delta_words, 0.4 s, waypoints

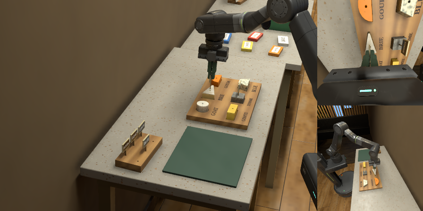R 233 882 1891, -1 100 -4, 95 0 -30, 3. Base. Camera 991, 1 48 88, 100 -3 0

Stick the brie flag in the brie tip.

R down 11 tipaway 0 close 3 B500500500
